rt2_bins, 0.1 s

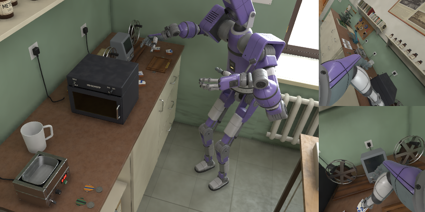R 373 -492 170, 71 28 -64, 35 -94 -1, 53, tips 15 0 125, 15 92 125, 6 43 74, -10 40 66. L 436 256 421, 27 -95 -17, -95 -29 11, 96, tips 15 12 123, 21 -106 124, 4 -106 125, -13 -107 122. Base. Camera 1250 1173 1205, -40 -66 -63, -87 48 4

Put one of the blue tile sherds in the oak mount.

0 118 116 122 126 137 116 134 128 127 128 128 129 128 128 128 128 128 128 128 128 128 128 128 128 128 0 128 128 128 128 128 128 128 128 128 128 128 128 128 128 128
